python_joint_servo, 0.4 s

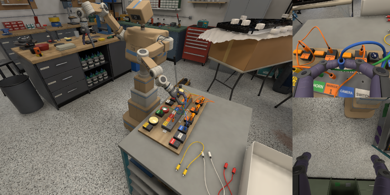R joints 147 10 -146 67 -85 64 31, 430 -291 1224, 2 0 -100, 0 100 0, 126, tips 0 -74 146, 0 74 147. L joints 84 -16 101 88 31 24 18, 343 639 966, -25 78 -58, 97 21 -13, 8, tips 0 13 130, 0 -12 131. Torso joints 527. Base. Camera 1089 845 1551, -64 -48 -60, -60 80 0
right.servo_j([2.573, 0.170, -2.540, 1.163, -1.478, 1.114, 0.546])
right.gripper.move(0.126)
right.move_thumb(0.000, -0.074, 0.146)
right.move_index(0.000, 0.074, 0.147)
left.servo_j([1.460, -0.273, 1.757, 1.544, 0.533, 0.410, 0.321])
left.gripper.move(0.008)
left.move_thumb(0.000, 0.013, 0.130)
left.move_index(0.000, -0.012, 0.131)
torso.move(0.527)
base.move(0.000, 0.000, 0.000)

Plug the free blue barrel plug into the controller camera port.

right.servo_j([2.573, 0.171, -2.540, 1.164, -1.478, 1.113, 0.546])
left.servo_j([1.397, -0.256, 1.855, 1.453, 0.431, 0.443, 0.536])
left.gripper.move(0.000)
left.move_thumb(0.000, -0.005, 0.118)
left.move_index(0.000, 0.016, 0.110)
